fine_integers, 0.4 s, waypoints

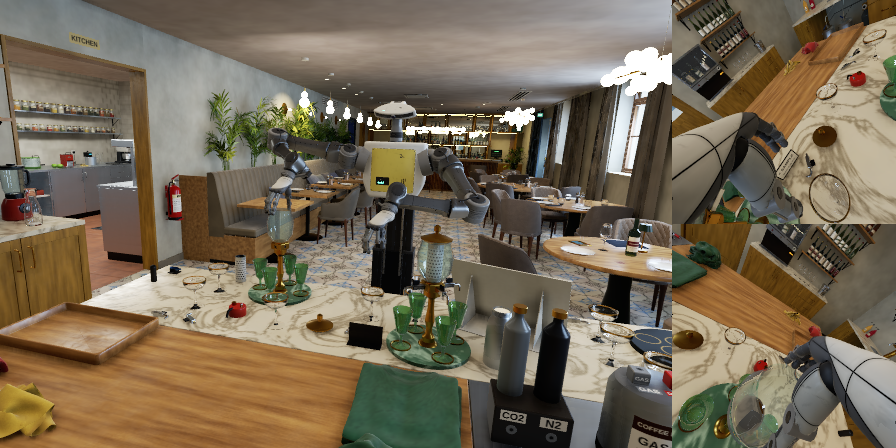R 523 -422 392, -2 -2 -100, 97 -25 -2, 104, tips 8 -14 131, 24 116 133, 6 117 133, -11 117 129. L 637 23 299, 0 0 -100, -91 42 0, 77, tips 11 -4 134, 26 -97 136, 7 -98 135, -11 -44 71. Base. Camera 2117 298 702, -94 -28 -21, -29 96 3
52256,-42153,39187,24791,19190,-509,10370,829,-1405,13100,2446,11637,13269,626,11700,13326,-1116,11720,12938,63715,2309,29857,-16883,26494,61,7713,1099,-415,13385,2608,-9698,13555,734,-9798,13501,-1058,-4354,7125,0,0,0

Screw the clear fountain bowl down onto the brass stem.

51803,-42279,39261,16912,26453,-176,10370,786,-1446,13083,2444,11640,13266,617,11621,13382,-1119,11736,12933,63762,2335,29831,-16887,26489,76,7776,1116,-422,13389,2604,-9694,13553,731,-9815,13503,-1061,-4318,7057,-1,9,2
